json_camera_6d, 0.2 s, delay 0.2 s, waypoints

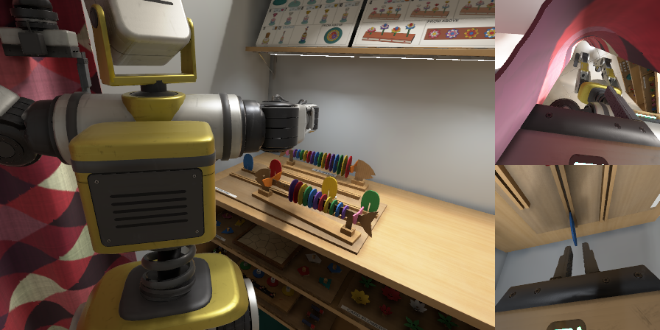R 21 -73 1199, -45 64 62, -61 29 -74, 20. L -397 -144 542, -3 92 38, 98 -5 21, 110. Base. Camera 520, 3 -92 -38
{"right": {"position": [0.021, -0.073, 1.199], "rotation": [0.655, 0.709, -0.260, -0.606, 0.288, -0.741], "gripper": 0.020}, "left": {"position": [-0.397, -0.144, 0.542], "rotation": [-0.216, -0.381, 0.899, 0.976, -0.052, 0.213], "gripper": 0.110}, "base": [0.000, 0.000, 0.000]}

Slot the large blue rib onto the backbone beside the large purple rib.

{"right": {"position": [0.018, -0.069, 1.209], "rotation": [0.638, 0.722, -0.268, -0.625, 0.282, -0.728], "gripper": 0.020}, "left": {"position": [-0.397, -0.144, 0.541], "rotation": [-0.216, -0.381, 0.899, 0.976, -0.052, 0.213], "gripper": 0.110}, "base": [-0.001, 0.000, 0.000]}
